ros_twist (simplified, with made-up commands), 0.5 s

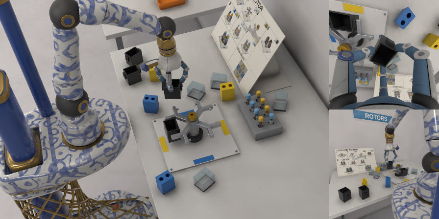R 415 27 1076, -1 1 -100, 35 94 1, 56, tips 0 -32 145, 35 16 146, -34 16 146. Base. Camera 187 -1286 2358, 10 68 -73, 96 -26 -11

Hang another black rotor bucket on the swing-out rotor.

twist: {linear: {x: 0.057, y: -0.085, z: -0.032}, angular: {x: -0.01, y: 0.01, z: 0.63}}
gripper: {position: 0.041}
thumb: {thumb_x: 0.000, thumb_y: 0.000, thumb_z: 0.000}
index: {index_x: 0.000, index_y: 0.000, index_z: 0.000}
middle: {middle_x: 0.000, middle_y: 0.000, middle_z: 0.000}
cmd_vel: {linear: {x: 0.000, y: 0.000}, angular: {z: 0.000}}
